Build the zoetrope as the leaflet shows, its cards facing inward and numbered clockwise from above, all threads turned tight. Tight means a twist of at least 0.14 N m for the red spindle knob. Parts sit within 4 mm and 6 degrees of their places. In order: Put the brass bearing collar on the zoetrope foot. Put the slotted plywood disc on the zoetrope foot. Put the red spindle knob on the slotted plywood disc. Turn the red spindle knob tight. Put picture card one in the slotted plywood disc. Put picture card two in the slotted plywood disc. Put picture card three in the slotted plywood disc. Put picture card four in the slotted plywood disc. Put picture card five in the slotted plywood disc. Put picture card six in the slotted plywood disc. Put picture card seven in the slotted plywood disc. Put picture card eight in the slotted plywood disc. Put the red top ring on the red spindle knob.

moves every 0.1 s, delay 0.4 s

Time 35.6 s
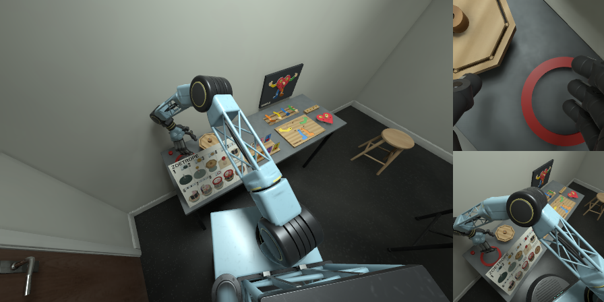C554 R435704406546588486471500404101t500433677i530556678m500557679r470556678e484578365

R466507501508519511500t500509500i500495500m500489500r500495500
R465508503509519510500t500510499i500495499m500494499r500495499
R464508507510519510500t500511499m500496499
R463509510510518509500t500512500i500497500r500497500
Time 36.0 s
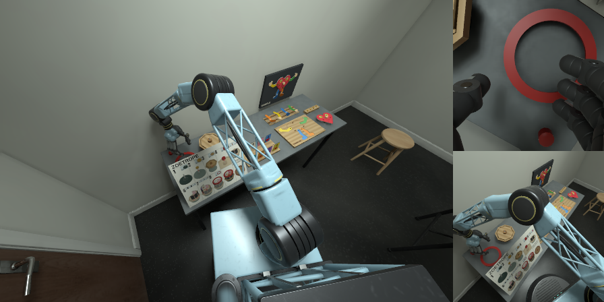C554 R421706404527595483446500416077t500443677i530542678m500544679r470542678e485577365

R462510512509516508500t500507500i500501500m500500501r500501500
R465513513508513506500t500506499i500495500m500495500r500495500
R476516510505507503500t500501499i500499500m500499500r500499500
R488516507503503502500t500504500
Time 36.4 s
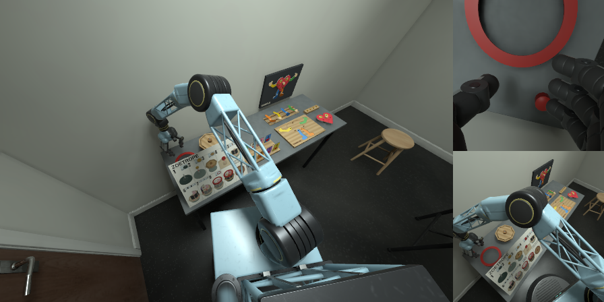C554 R408709404512599488428500431059t500452676i530535678m500534678r470535678e482576363

R496511504t500509498i500497499m500497499r500497499
Rt500518496i500492498m500491498r500492498
R500500500t500501500i500501500m500501500r500501500
hold
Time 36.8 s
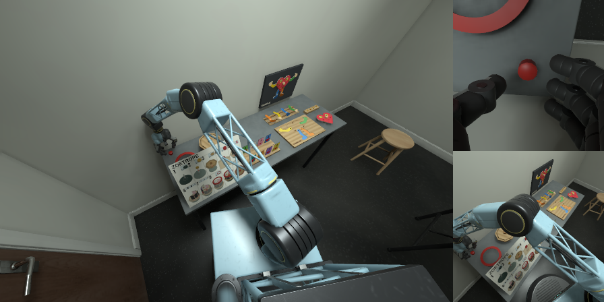C554 R393714410501600498414500448046t500462676i530532678m500531678r470532678e474582360

hold
hold
R504504497
R508508495501500500500
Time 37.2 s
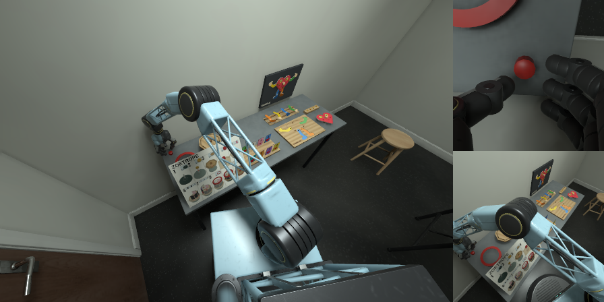C554 R391717411500600499414500449032t500472674i530528677m500527677r470528677e473584361

R507511495
R503511498
R501513500
R501513500
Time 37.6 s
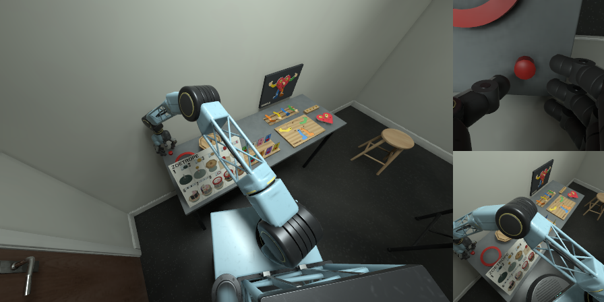C554 R392718410500600499414500449043t500466675i530532678m500532678r470532678e473584361

R500508499
hold
hold
R501499500
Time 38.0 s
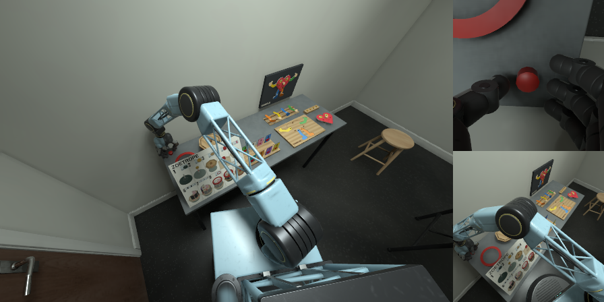C554 R394722409500600500414500449043t500466675i530532678m500532678r470532678e473585361

hold
hold
Rt500503500i500497500m500497500r500497500
R500500500t500506500i500494500m500494500r500494500
Rt500509500i500491500m500490500r500491500
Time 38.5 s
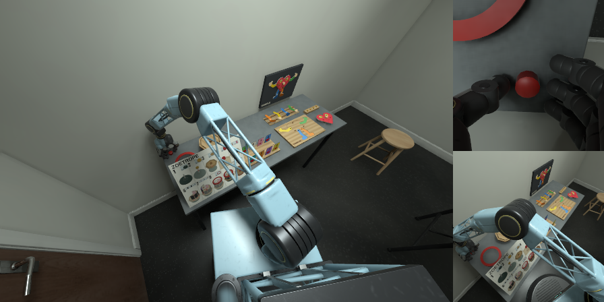C554 R394725409500600500414500449044t500465675i530532678m500532678r470532678e472586361

Rt500501500i500501500m500501500r500501500
Rt500507498i500497499m500497499r500497499
Rt500500501i500499500m500499500r500499500
Rt500503501i500496501m500496501r500496501
Rt500502501i500497501m500497501r500497501
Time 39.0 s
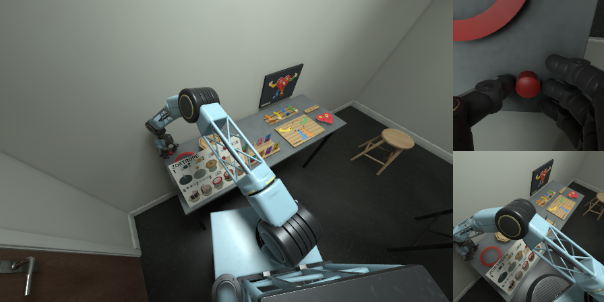C554 R394725409500600500414500449031t500471675i530526678m500526678r470526678e472586361

Rt500504500i500496500m500496500r500496500
Rt500506498i500497499m500496499r500497499
Rt500517493i500492497m500490496r500492497
Rt500526488i500488495m500485494r500488495
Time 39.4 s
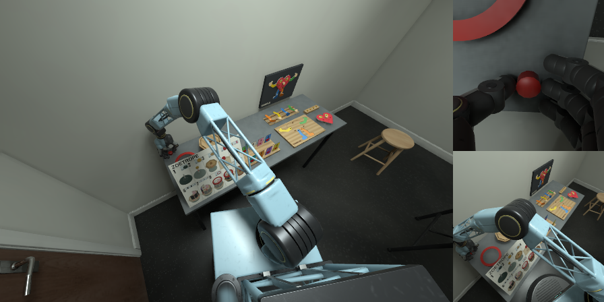C554 R394725409500600500414500449029t500473676i530525678m500525678r470525678e472586361

R500497500t500524489m500484494
R500492500t500520492i500493498m500479493r500493498
R501486500t500514495m500474492
R502484500500499500500t500511497i500499501r500499501
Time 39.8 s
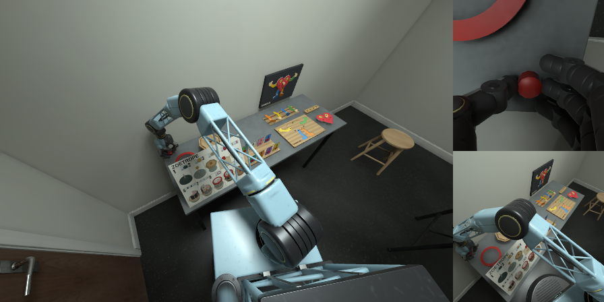C554 R394725409500600500414500449024t500478674i530519676m500526678r470519676e472586361

R509482502500496500500t500509497i500501501m500478494r500501501
R519480505500491500500t500507498i500502502m500481495r500502502
R528480507499486500500t500504499i500504502m500483496r500504502
R532482507499481500500t500501500i500505502m500485496r500505502
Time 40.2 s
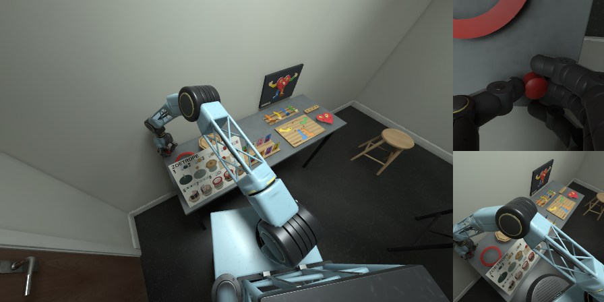C554 R394722409500600500414500449023t500484672i530510673m500531679r470510673e473584361

R534485508500478499500t500500501i500506501m500487496r500506501
R535485508500477499500t500499500i500505501m500489497r500505501
R536487508499477499500i500504501m500491498r500504501
R536487509499477500500t500501499
